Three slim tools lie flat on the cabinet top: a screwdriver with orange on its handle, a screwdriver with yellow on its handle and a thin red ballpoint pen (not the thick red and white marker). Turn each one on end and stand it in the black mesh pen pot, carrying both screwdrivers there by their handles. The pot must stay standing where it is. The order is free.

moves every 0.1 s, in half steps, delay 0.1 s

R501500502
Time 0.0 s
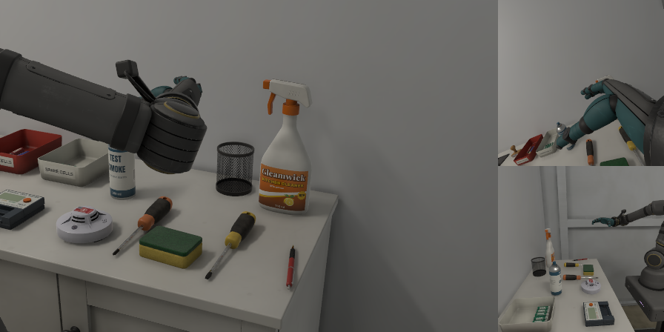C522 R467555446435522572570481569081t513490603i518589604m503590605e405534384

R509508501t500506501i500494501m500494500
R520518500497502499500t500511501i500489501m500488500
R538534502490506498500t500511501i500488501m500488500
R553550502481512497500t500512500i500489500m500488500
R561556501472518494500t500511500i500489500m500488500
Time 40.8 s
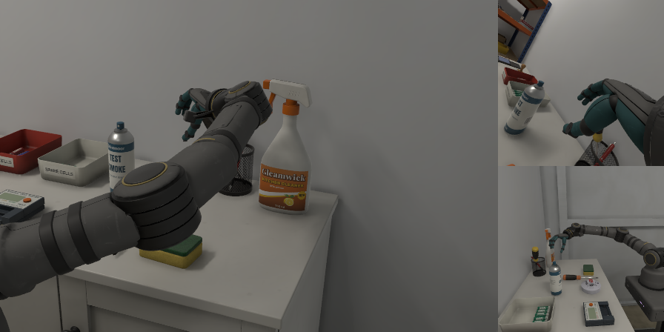C522 R470587512456582538470447579050t513508605i518571605m504571605e474576402

R463510474490466461500
R463512474488466462500
R465514473488464462500
R466514475488464462500
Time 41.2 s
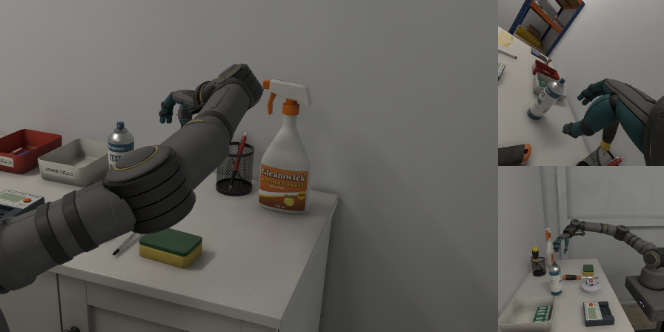C522 R464589508469591526446460574050t513508605i518571605m504571605e472572405

R468518474490466461500
R468520474490466461500
R470524476490466461500
R470524476490466461500
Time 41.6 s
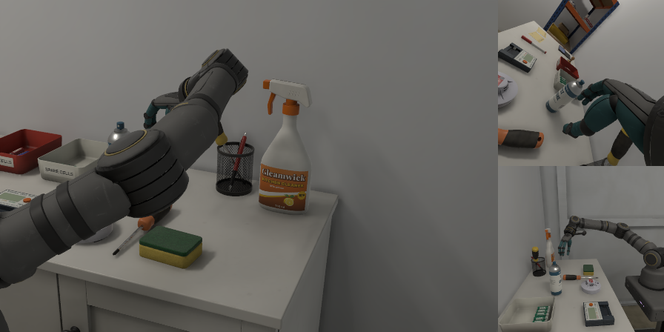C522 R460593503485597517427477564050t513508605i518571605m504571605e469568407

R471528477491466463500
R474530478491466463500
R476538480488466462500
R479544481488466462500
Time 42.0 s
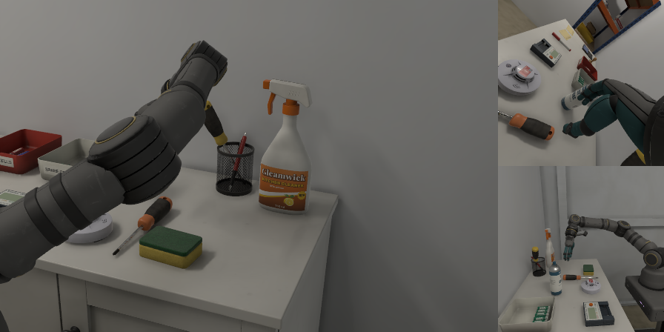C522 R456597500502599511414496550050t513508605i518571605m504571605e467564408

R482554484489466463500
R489562485492470466500
R496564491494476474500
R502558495495484483500
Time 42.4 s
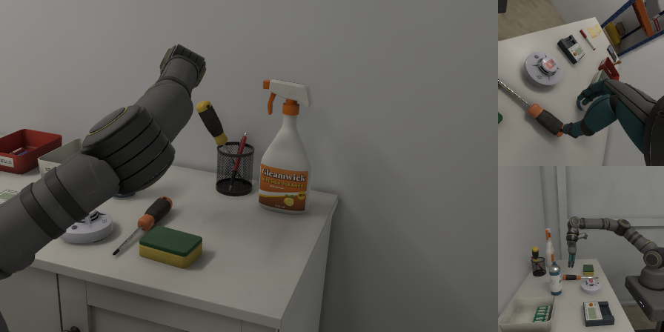C522 R455606497519598508408515535050t513508605i518571605m504571605e465563410

R502540499
hold
hold
hold
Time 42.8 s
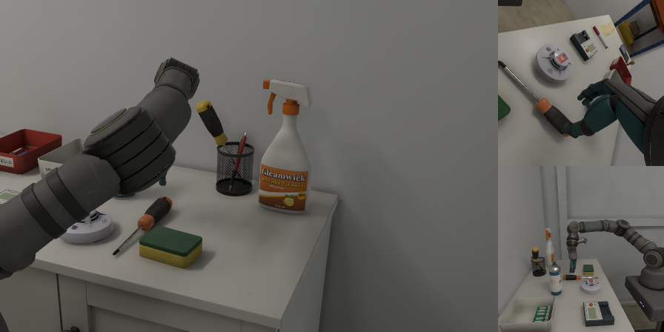C522 R455611497522597507407519531050t513508605i518571605m504571605e465564411

hold
R504512500
R507524501
R512544502
R514558503
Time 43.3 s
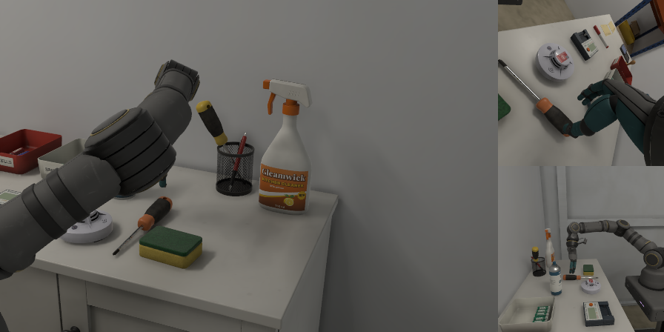C522 R456613497522597507407519531050t513508605i518571605m504571605e466565411

R517566504
R515564505e517532504
R512554504
R510542502
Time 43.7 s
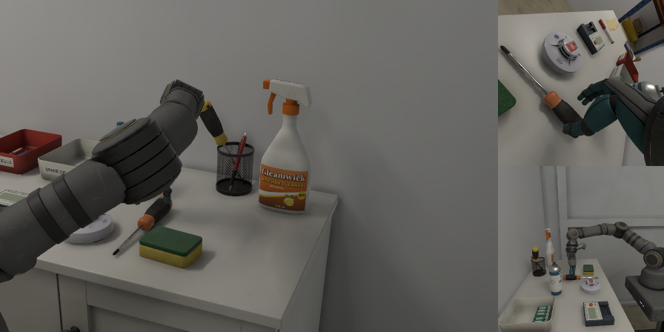C522 R458623498522597507407519531050t513508605i518571605m504571605e468569411

R507526501
hold
hold
hold
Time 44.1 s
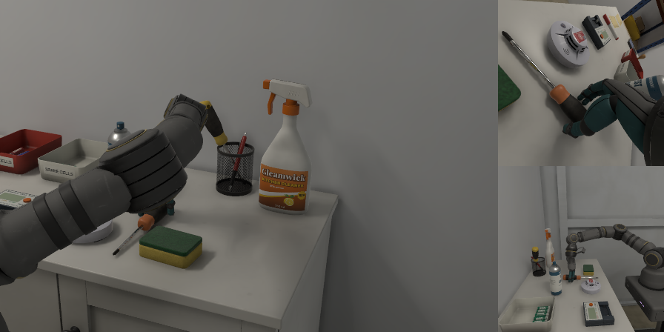C522 R459627498522597507407519531050t513508605i518571605m504571605e469570412

Rt500503500i500497500m500497500
Rt500505500i500495500m500495500
Ri500495500m500495500
Rt500504500i500495500m500495500
Rt500504500i500495500m500495500
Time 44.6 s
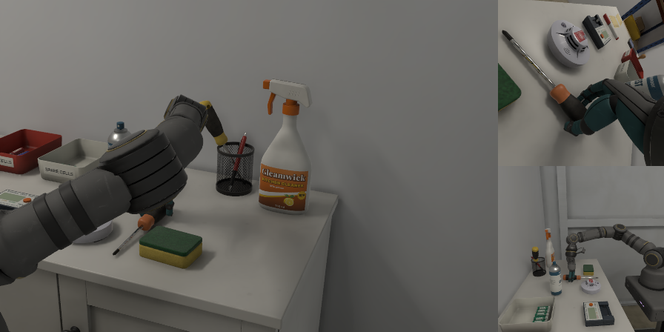C522 R459627498522597507407519531041t513512605i518566605m504565605e469570412

Rt500504500i500495500m500495500
Rt500504500i500495500m500495500
Rt500504500i500495500m500495500
Rt500505500i500495500m500495500
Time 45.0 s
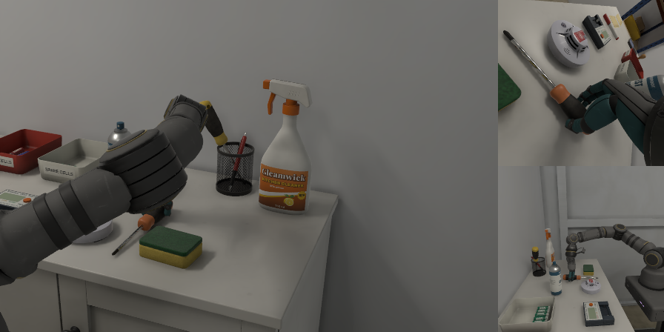C522 R459627498522597507407519531032t513516605i518560605m504560605e469570412

Rt500501500i499500500m500499500
Rt500506499i500498499m500499499
Rt500511498i500495499m500498499
Rt500513497i500493498m500496498
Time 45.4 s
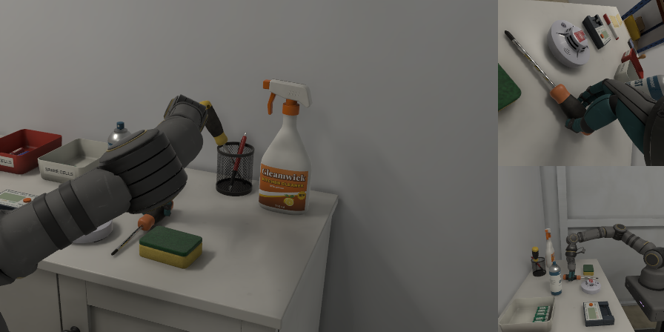C522 R459627498522597507407519531030t513517605i518560605m504560605e469570412

hold
Rt501512497i499492498m500494498
Rm500494499
hold
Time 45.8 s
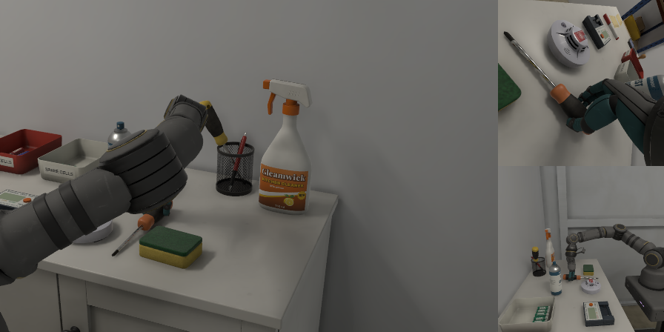C522 R459627498522597507407519531028t513518604i518559605m503559605e469570412

hold
R500484500
R500464500502500499500
R500430500506502498500
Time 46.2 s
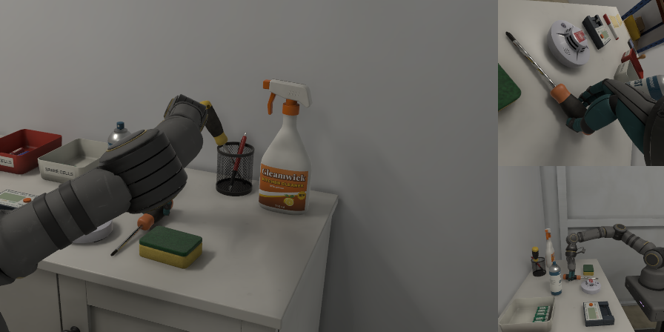C522 R459626498522597507407519531028t513518604i517559605m503559605e469570412

R499406498511506495500
R500388496522512491500
R499386492531516485500
R498394490540520481500e479440418
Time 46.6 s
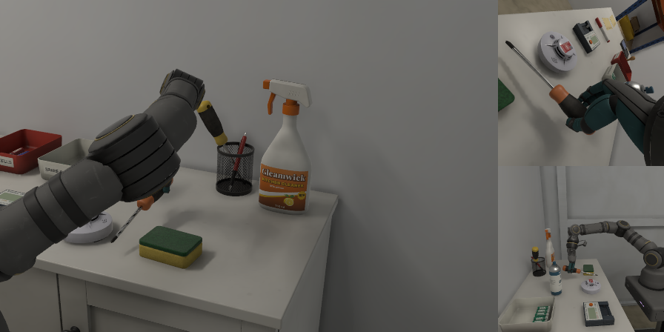C522 R459611498527595515409520538028t513518604i517559605m503558605e466562406

R497406488542522480500
R500414489544522480500t499512498
R502420488544522480500
R502422488545522479500
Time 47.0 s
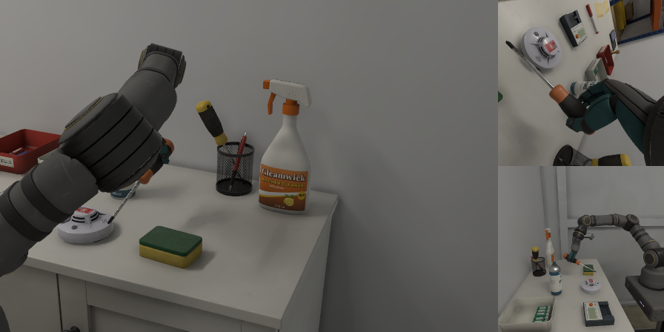C522 R460596497540586532417519552028t513518604i517559605m503559605e462554393

R504422490545522479500
R509422490545522479500
R511424491544522480500
R517426493544522480500
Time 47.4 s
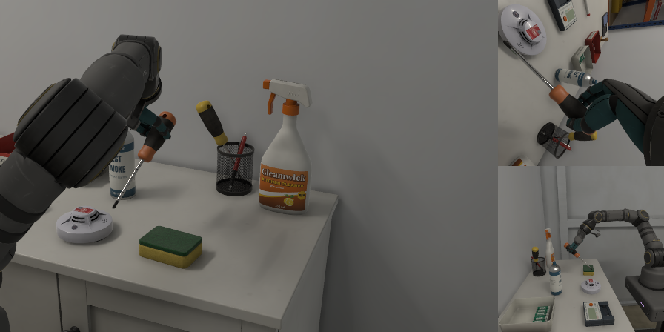C522 R461584496553571545426514566028t513518604i517559605m503559605e455548381

R523428497545522479500
R532434504545522479500
R541440511545522479500
R547448519545522479500
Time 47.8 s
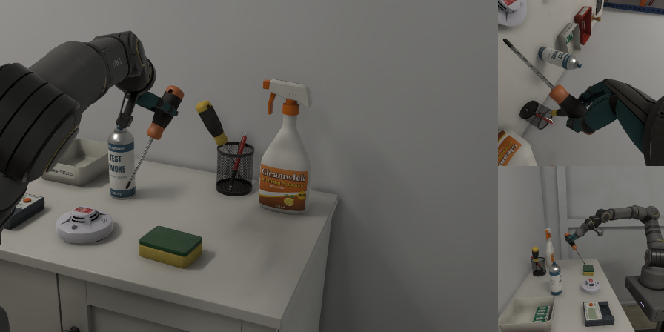C522 R466573496566553553436504577028t513518604i517559605m503559605e445543374

R553454528545522479500
R554464536545520479500e357442573
R557478543544520480500e373456596
R561488548544520480500e409474609
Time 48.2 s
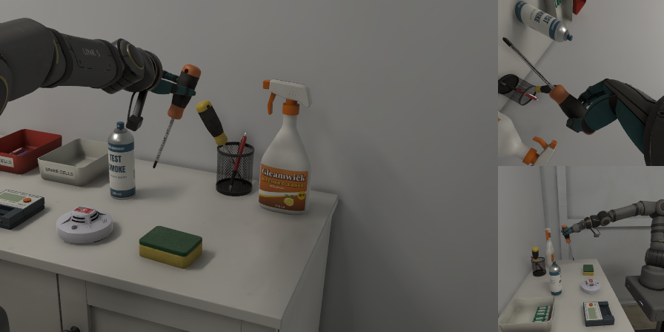C522 R474565500577532555444492583028t512518604i517559605m503559605e426534382

R571492551545524479500
R575492551545526479500
R578494552545526479500e453520647
R585496558544524480500e444542673
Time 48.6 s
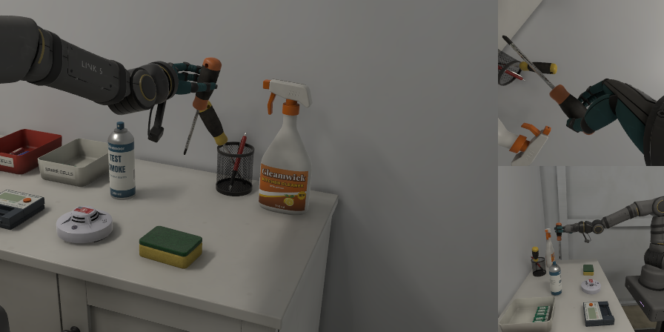C522 R485564508586512550453477586028t512518604i517559605m503559605e418534401

R585498562537520480500e441568685
R574500558528512484500e453578663
R559506547517506489500e472572624
R536506528e488550574
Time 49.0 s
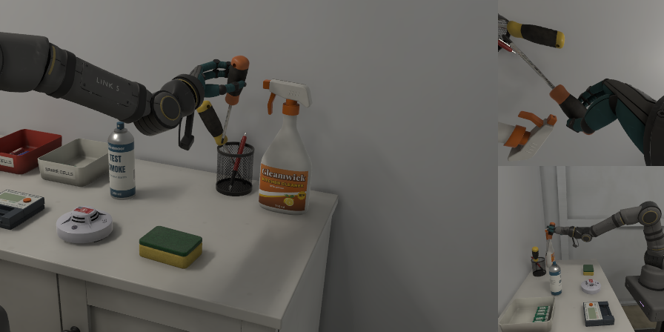C522 R497564516590497543459467585028t512518604i517559605m503559605e410544426

hold
R507500506
hold
hold
